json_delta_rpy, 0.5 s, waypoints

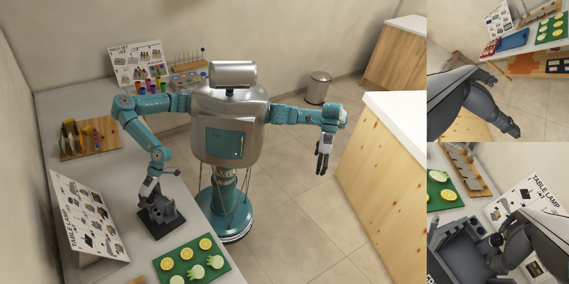R 539 -260 148, 0 -1 -100, 89 -45 0, 23, tips 16 20 107, 17 73 108, 6 43 72. L 309 420 302, 0 0 -100, -100 0 0, 96, tips 15 12 123, 21 -106 124, 4 -106 125. Base. Camera 1208 108 1129, -74 -12 -66, -18 98 3

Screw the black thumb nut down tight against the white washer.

{"right": {"position": {"x": 2.2, "y": 0.6, "z": -0.9}, "rotation": {"roll": 0.5, "pitch": 0.4, "yaw": 52.9}, "thumb": {"thumb_x": 0.2, "thumb_y": 1.5, "thumb_z": -0.1}, "index": {"index_x": 0.0, "index_y": 0.5, "index_z": 0.1}, "middle": {"middle_x": 0.0, "middle_y": 0.7, "middle_z": 2.0}}, "left": {"position": {"x": 0.0, "y": -0.2, "z": -0.4}, "rotation": {"roll": 0.1, "pitch": 0.1, "yaw": 0.0}}, "base": {"forward": -0.1, "left": 0.1, "turn_left": 0.0}}
